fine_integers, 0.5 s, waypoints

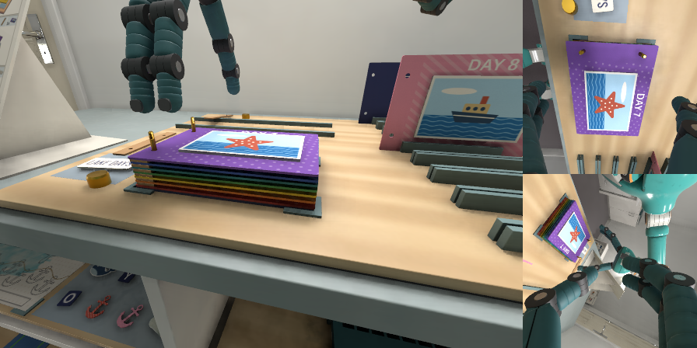R 500 -78 1005, -60 74 -32, -45 2 89, 28, tips 0 -23 146, 12 22 146, -12 22 146. L 400 132 883, -1 -5 -100, 100 0 -1, 126, tips 0 81 142, 12 -79 144, -12 -79 143. Base. Head 13 25. Camera 180 21 897, 88 21 -42, 23 -97 0
50049,-7801,100503,11745,-20916,-17059,2766,0,-2272,14572,1152,2212,14646,-1151,2196,14641,40023,13188,88257,22042,21977,-560,12610,0,8104,14213,1151,-7904,14374,-1152,-7932,14349,0,0,0,2321,4341

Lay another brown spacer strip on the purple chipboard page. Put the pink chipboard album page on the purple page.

50043,-7806,100505,11746,-20917,-17056,2829,0,-2269,14578,1152,2222,14640,-1152,2206,14636,40025,13167,88260,22045,21984,-563,12610,0,8095,14218,1151,-7939,14355,-1152,-7865,14393,1,15,5,2321,4341
